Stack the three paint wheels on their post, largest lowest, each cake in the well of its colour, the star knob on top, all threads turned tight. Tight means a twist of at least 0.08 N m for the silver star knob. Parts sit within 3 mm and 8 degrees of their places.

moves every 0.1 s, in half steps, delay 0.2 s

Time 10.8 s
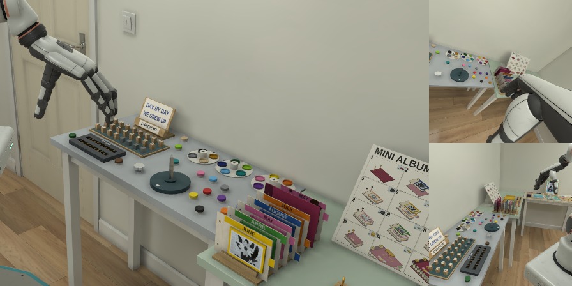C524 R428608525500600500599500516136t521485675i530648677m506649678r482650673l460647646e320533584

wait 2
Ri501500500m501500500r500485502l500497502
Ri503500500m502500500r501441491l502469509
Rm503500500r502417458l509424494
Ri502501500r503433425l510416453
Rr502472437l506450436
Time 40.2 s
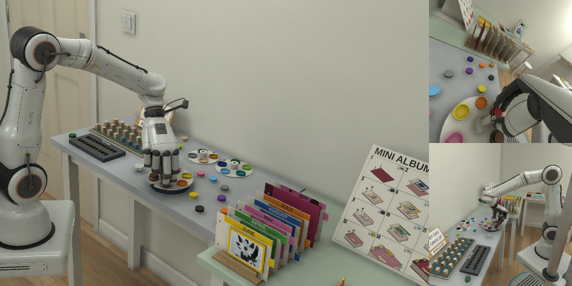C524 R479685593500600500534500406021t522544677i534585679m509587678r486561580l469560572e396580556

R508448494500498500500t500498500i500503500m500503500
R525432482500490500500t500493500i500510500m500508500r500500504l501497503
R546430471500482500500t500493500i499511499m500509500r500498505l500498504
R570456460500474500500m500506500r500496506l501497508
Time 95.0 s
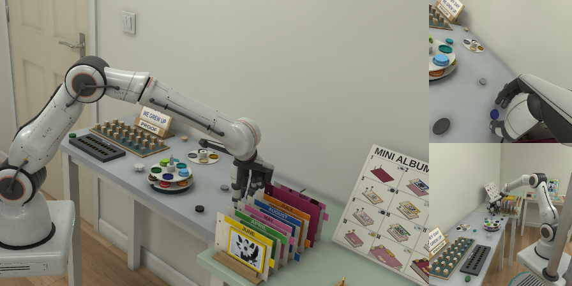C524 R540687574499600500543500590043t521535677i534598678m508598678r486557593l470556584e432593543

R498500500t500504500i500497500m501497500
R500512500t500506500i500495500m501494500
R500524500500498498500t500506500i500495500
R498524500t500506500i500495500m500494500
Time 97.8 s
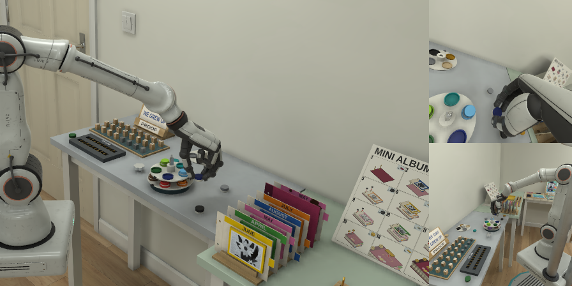C524 R504675587500600500597500523020t522546677i534587678m509587678r486561580l469559573e380578543

R451486517498536502500
R451488517498536502500
R451492517498536502500
R453498517498534502500
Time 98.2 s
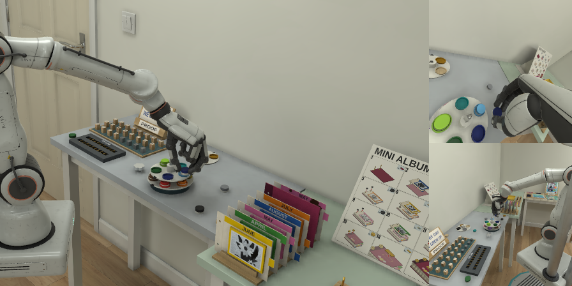C524 R493672591501600500600499496020t522546677i534587678m509587678r486561580l469559572e373579538

R459508515500530502500
R469522510500522504500
R484522503498512504500
R494510500
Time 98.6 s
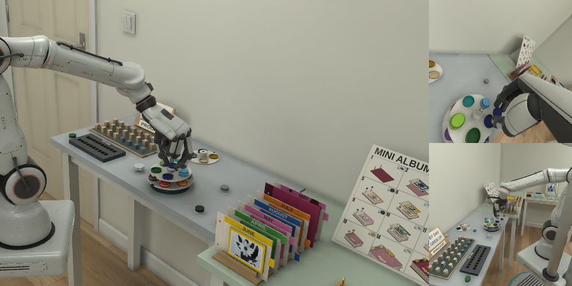C524 R483671594502600500596498470020t522546677i534587678m509587678r486561580l469559572e373579535

hold
hold
R500500498
hold
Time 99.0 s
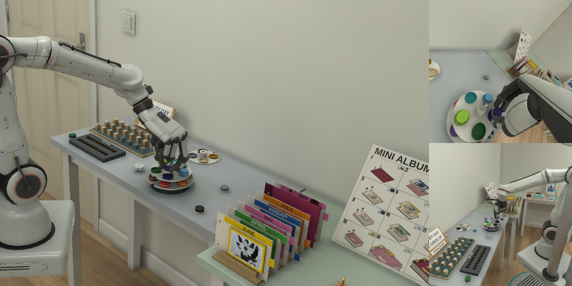C524 R481674595501600500594499465020t522546677i534587678m509587678r486561580l469559572e374578536

hold
R500502498
hold
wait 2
R500504500
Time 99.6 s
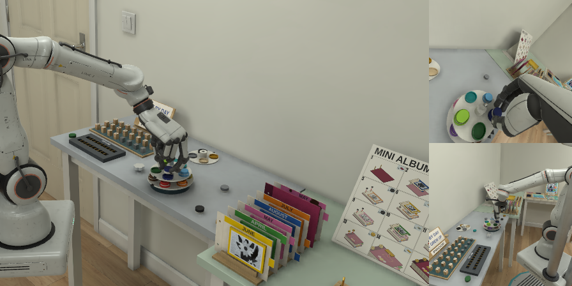C524 R481675595500600500594500465020t522546677i534587678m509587678r486561580l469559572e375578536

R498510500i499496498
R498514498
R498514498
R500510498
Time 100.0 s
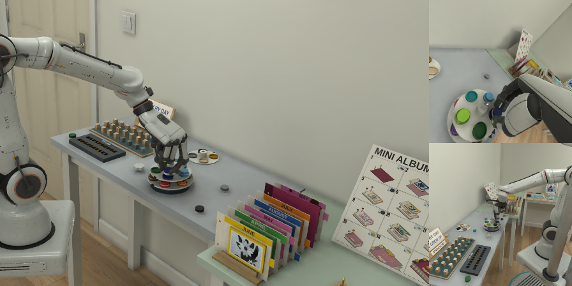C524 R481676595500600499594500465020t522546677i534587678m509587678r486561580l469559572e375578537

R500506498
hold
hold
hold
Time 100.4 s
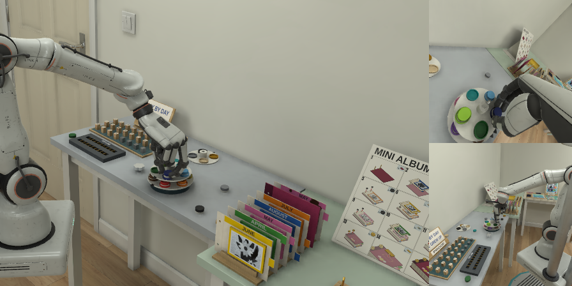C524 R481678595500600499594500465020t522546677i534587677m509587678r486561580l469559572e376578537

hold
hold
R500498500
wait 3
R500498498t500504499i499498500m500498500
R500496498t501500500i500499500m500499500
Rt500499500i500501500m500501500
R498492500t500498500i500502500m500502500
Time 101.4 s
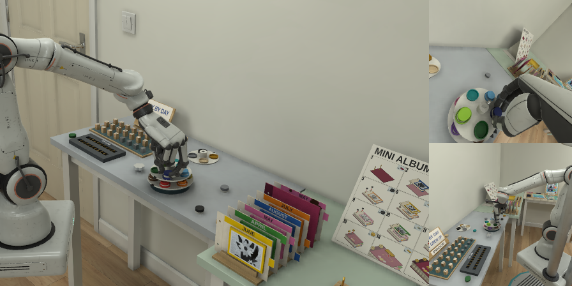C524 R481678595500600500594500465021t522546677i534588678m509587678r486561580l469559572e376578537

R498472500t500498500i500503500m500503500
R494450504500498500500t500498500i500503500m500503500
R479432517500490500500t500492500i500508500m500508500r500500504l501498503
R462428534500482500500t500492500m500508500r500498505l500498504
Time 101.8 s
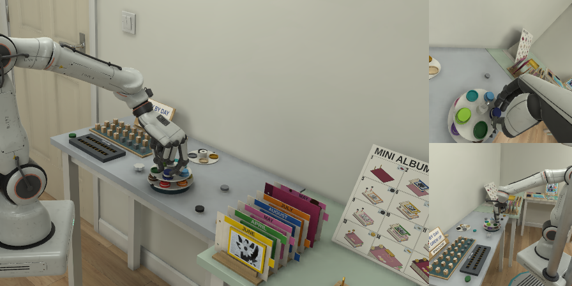C524 R481675595500600500594500465025t522543677i534590678m509589679r486561580l469559572e375578536

R443446550500474502500r500497510l501497508
R432474562500468502500l501499505
R424498569500466502500m500501499r500500505l501500504
R422512571502466502500r500500503l501500502
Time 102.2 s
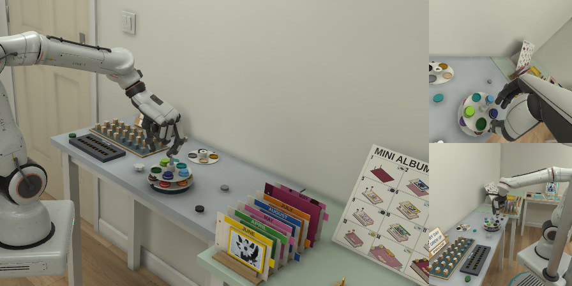C524 R473662602501600500597499477041t522535677i534598678m509598678r486558586l469557578e370580530

R424518569502464502500r500500503l500500502
R424522569502464504500l500500502
R424522571502464504500r500499502l500500502
R424522569502466504500
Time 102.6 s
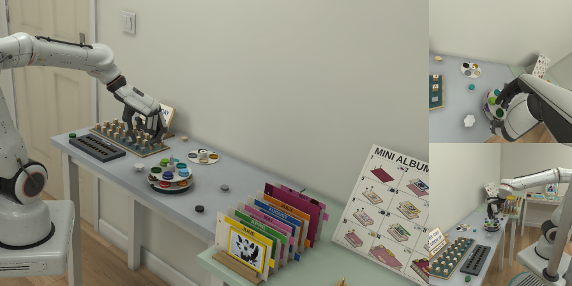C524 R456663617502600499600498503043t522535677i534598678m509598678r486558592l469556582e371581523

R424522567502466504500l501499501
R424522569502464502500
R424522569502464502500
R424522569502464504500
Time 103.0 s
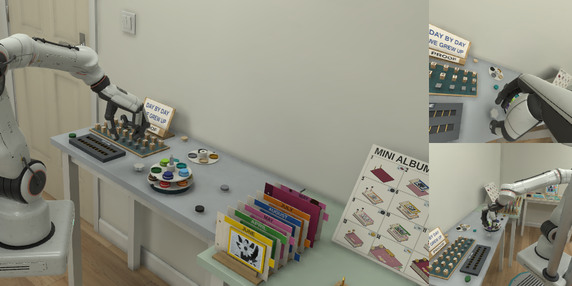C524 R439667632501600499596499529043t522534677i534598678m509598678r486557594l469556584e376580523

R422522571502464504500
R424520569502466504500
R424520569502466504500
R424520569502466504500
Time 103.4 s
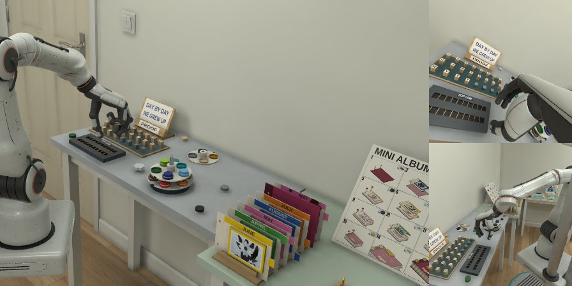C524 R422672648502600499585499553043t522534677i534598678m509598678r486557594l470555584e380579528

R422522569502464502500
R424522567502464502500
R424522569502464504500
R428522568502466504500
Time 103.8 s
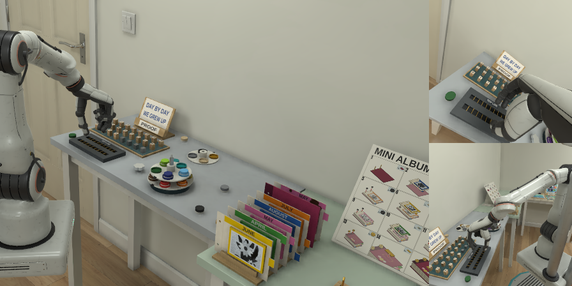C524 R405676663502600499568500573043t522534677i534598678m509598678r486557594l470555584e383578538

R428526566504466504500
R431530560504468502500
R449532545502476502500
R466532530502484504500
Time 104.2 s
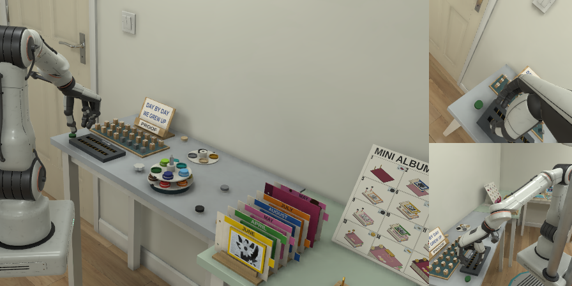C524 R389681678501600499547501588043t522534677i534598678m509598678r486557594l470555584e382578551

R485520513
R496506502
hold
hold
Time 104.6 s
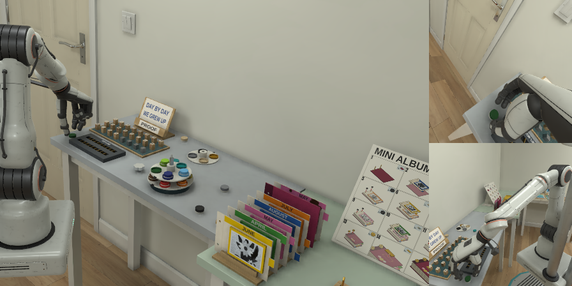C524 R380687685501600499535501594043t522534677i534598678m509598678r486557594l470555584e382579559

hold
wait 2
R502500500
hold
hold
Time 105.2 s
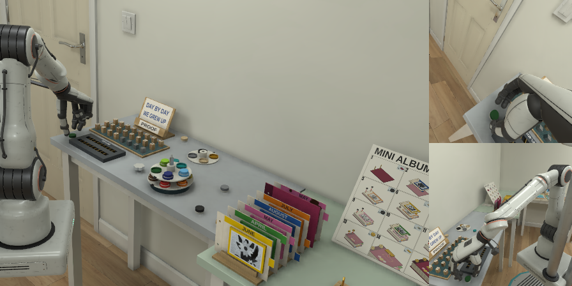C524 R380687685500600500535500594043t522534677i534598678m509598678r486557594l470555584e382579559

hold
R500512496t500507499i500495500m500496500
R500526494
R500524496t500505500i500495500m500496500
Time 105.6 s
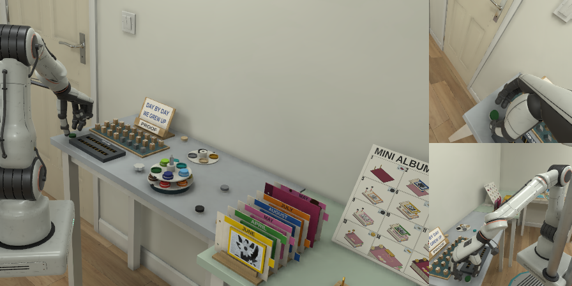C524 R381688685500600500535500594042t522535677i534598678m509598678r486557594l470555584e382579559

R502510498t500503500i500495500m500496500
R502502498t500503500i500495500m500496500
Rt500504500i500495500m500496500
Ri500495500m500496500
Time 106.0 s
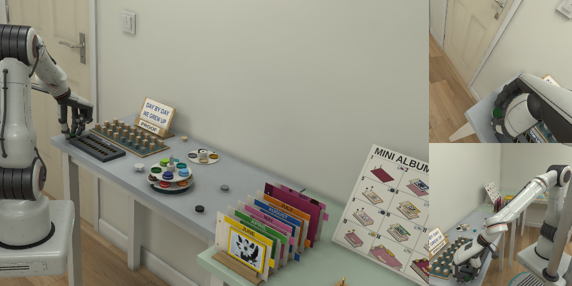C524 R381692685500600500535500594029t522542677i534590678m509592678r486557594l470555584e381579561

Rt499504500i500495500m500496500
R502496498t500499500i500500499m500496500
R506478494500498500500i500501500m500496501
R513460487500496500500t500504499i500497500m500501500
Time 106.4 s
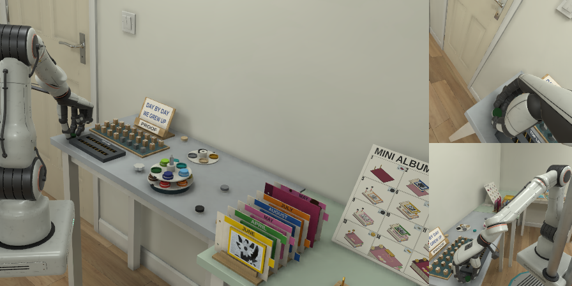C524 R381692685500600500535500594022t521544677i534586679m509588678r486557594l470555584e381579561

R532446470500492500500t500509498i499495499m500500499r500501497l500500498
R553448451500486500500r500500496l501500496
R566460438500484500500m500497499r500500496
R572470434500482500500t501507499i499495499r500500496l501501496
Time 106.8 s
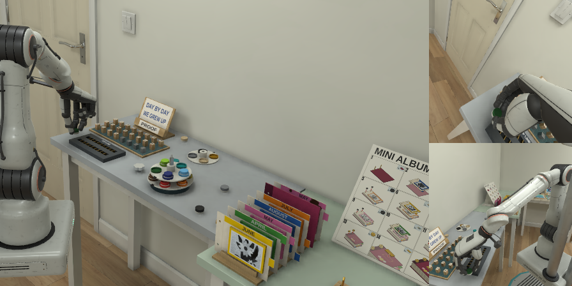C524 R386683680500600500530500595021t521545676i534586678m509587678r486557592l470555583e382578554

R574480433500482500500r500500496l501501496
R572486434498484500500r500500496
R570490436498484500500t502508498r500501496l500501497
R570492436498482498500r500501496l500501497
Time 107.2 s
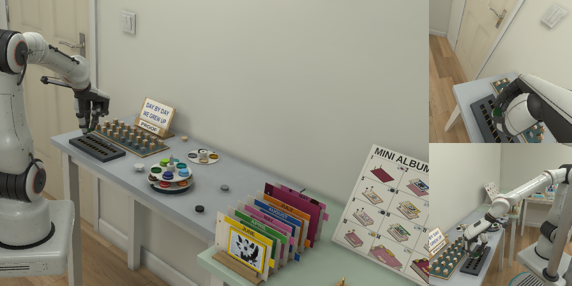C524 R401677666500600501517499598020t521545677i534586679m509587678r486557587l470556578e382578538

R572492432498482498500
R576492429498482500500m500497498r499501497l500501497
R580492427496480500500
R582492425496480500500
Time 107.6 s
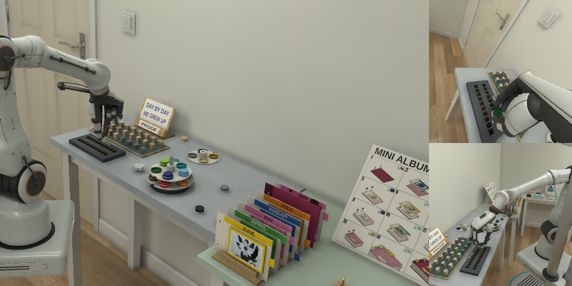C524 R417675653500600502504498600020t521545677i534586679m509587678r486557583l470557575e377579531

R580492427496480500500m500497499r500502498l500501499
R582492425496480498500
R582492425496480498500
R578494425496480500500r499502499
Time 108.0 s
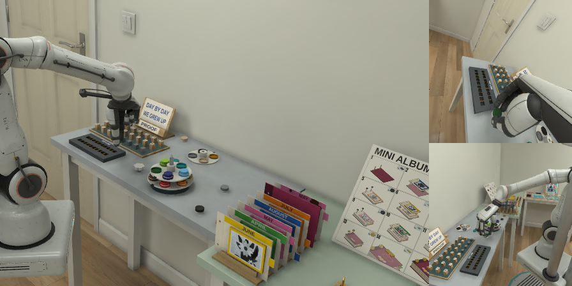C524 R434673637500600502488498599020t521545677i534586679m509587677r486559580l469559572e373579533

R580494425494480500500
R580494425494480500500
R580496425496480500500
R578502425496480500500
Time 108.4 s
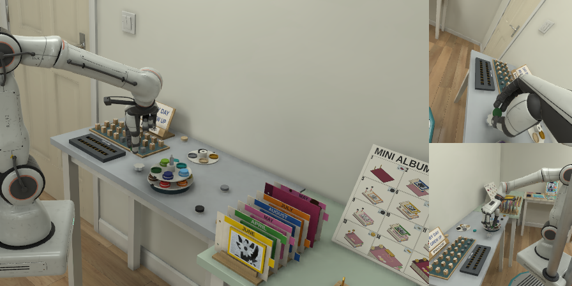C524 R452671622501600502474498596020t521545677i534586679m509587677r485561579l469559572e378578541

R570508432494482500500
R553514449494488502500
R534516468496492500500
R515512483496496500500
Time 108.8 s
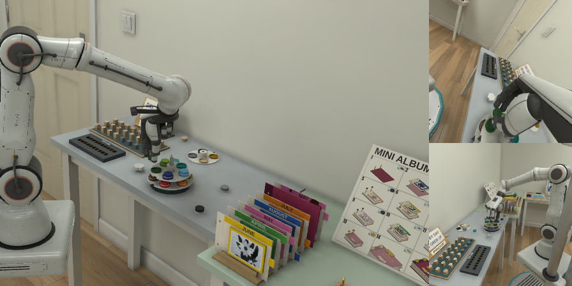C524 R468672607501600502461498592020t521545677i534586679m509587677r485561579l469559572e390578546

hold
hold
hold
hold
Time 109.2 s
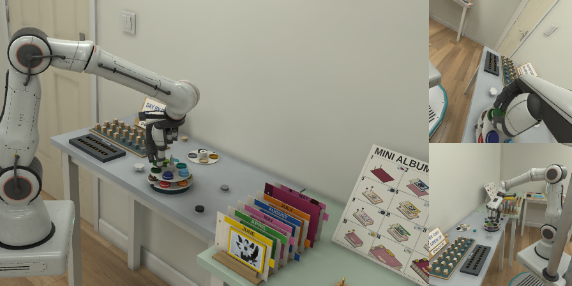C524 R471674604500600501458499591020t521545677i534586679m509587677r485561579l469559572e396579547

hold
hold
R498498500
hold
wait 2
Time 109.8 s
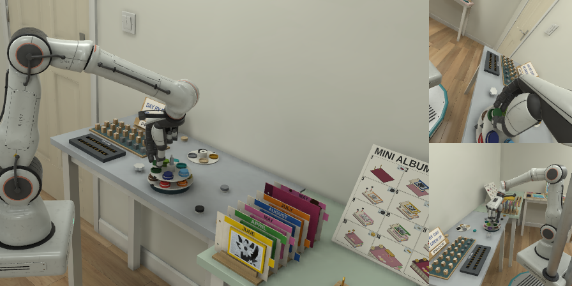C524 R471674604500600500458500591020t521545677i534586679m509587677r485561579l469559572e395579547

R498506498
R498512498
R498514498
R498514498
R498512498
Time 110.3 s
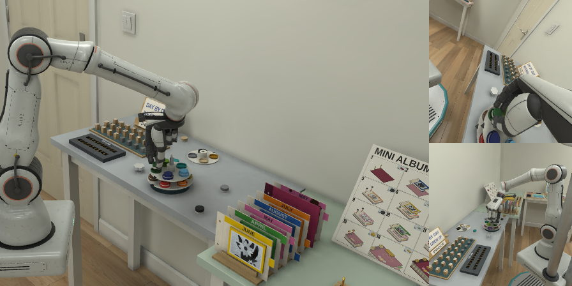C524 R471676604500600500458500591020t521545677i534586679m509587677r485561579l469559572e396579547

R500508498
hold
hold
hold
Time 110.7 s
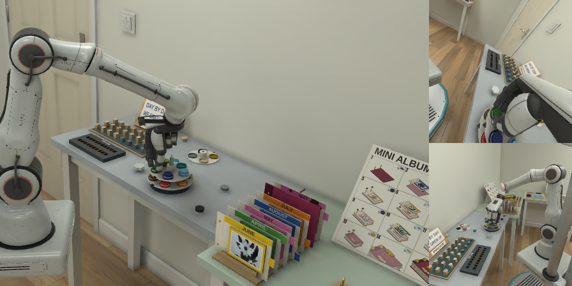C524 R471678604500600500458500591020t521545677i534586679m509587677r485561579l469559572e396579548

Rt500504499i500497499m500499500
R498496498t501500500i500499500m500499500
Rt500499500i500501500m500501500
R500492500t500499500i500502500m500502500
R500474500t500498500i500503500m500503500
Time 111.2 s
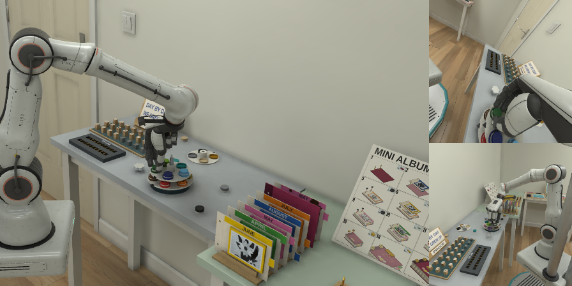C524 R470678604500600500458500591021t521544677i534586679m509587678r485561579l469559572e396579548

R500452504t500497500i500503500m500503500
R505432518t500492500i499509500m500508500r500498505l501498505
R512426537i500509499m500508500l500498505
R520452561r500498509l501498508
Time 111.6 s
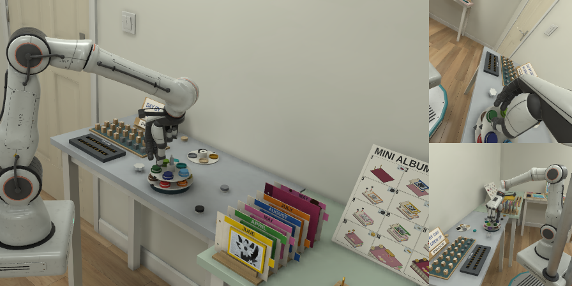C524 R471671605500600500458500591028t521541677i534590679m509591678r485561579l469559572e395579547

R527490581r500498507
R529522586500500500500i500501500r500501505l500501504
R529542586r500500503l500500502
R527552583r500500503l500500502
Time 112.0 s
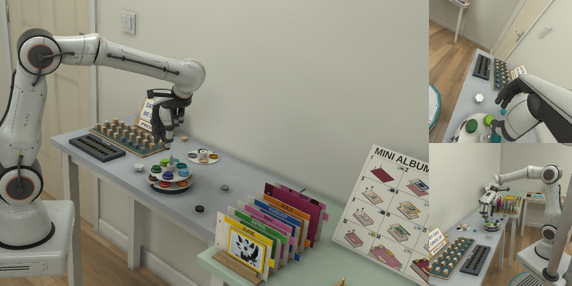C524 R475663620500600499458501591042t521535677i534598678m509598678r486558590l469556581e400580551

R525558577
R522564567r500499502l501499501
R519568557l501499501
R512558535l501499501
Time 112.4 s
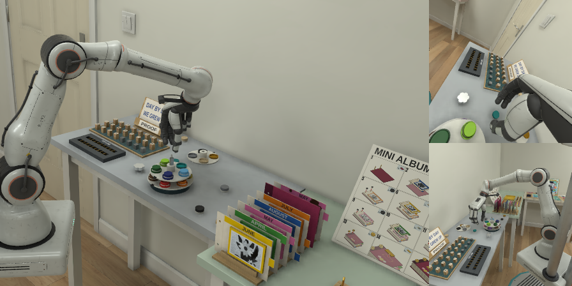C524 R481675637499600499458501591042t521535677i534598678m509598678r486558593l469557583e412584560

R505548518
R500526506
hold
hold
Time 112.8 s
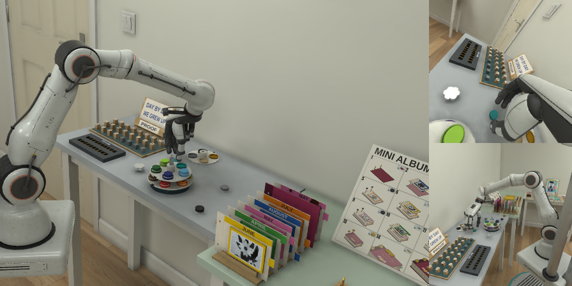C524 R484687645500600499458501591042t521535677i534598678m509598678r486557594l470555584e419589566

R500516498t500504500i500498500m500497500
R500530498t500506500i500496500m500495500
R498526498t500506500i500496500m500495500
R498508498t500506500i500496500m500495500
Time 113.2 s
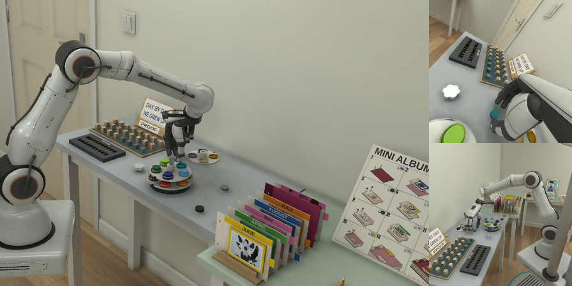C524 R484689645500600500458500591038t521537677i534597678m509596678r486557594l470555584e420589566

Rt500505500i500496500m500495500
Rt500505500i500496500m500495500
Rt500505500i500495500m500495500
Rt500501500i500495500m500499500
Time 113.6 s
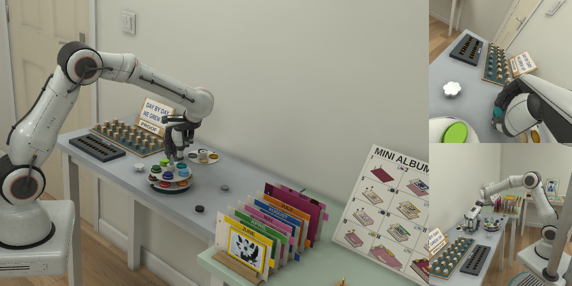C524 R484692645500600500458500591025t521545677i534592678m509590678r486557594l470555584e421590567

Rt500500499i500495500
Rt500506498i499500499m500498499r500500499
R500490496t501511497i499499499m500496498r500500496l500501497
R500472492t501509498i499500499m500497499l501501496
